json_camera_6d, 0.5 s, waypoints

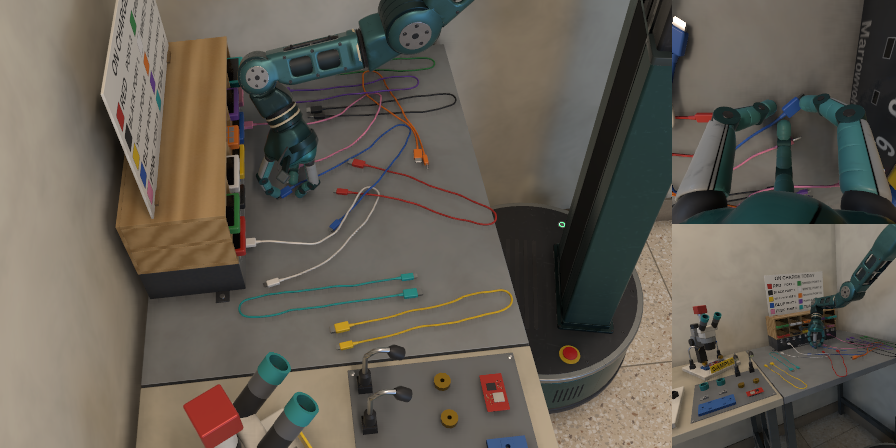R -84 -72 1394, -4 63 78, -80 -48 35, 28, tips 0 -19 153, 26 15 153, -15 9 153. Base. Camera 1058, -6 -62 -78
{"arm": {"position": [-0.084, -0.072, 1.394], "rotation": [-0.592, 0.608, -0.528, -0.804, -0.483, 0.346], "gripper": 0.028, "thumb": [0.000, -0.019, 0.153], "index": [0.026, 0.015, 0.153], "middle": [-0.015, 0.009, 0.153]}, "base": [0.000, 0.000, 0.000]}

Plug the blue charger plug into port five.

{"arm": {"position": [-0.083, -0.071, 1.395], "rotation": [-0.593, 0.611, -0.524, -0.804, -0.482, 0.347], "gripper": 0.004, "thumb": [0.000, -0.005, 0.153], "index": [0.029, 0.017, 0.153], "middle": [-0.005, 0.003, 0.151]}, "base": [0.000, 0.000, 0.001]}
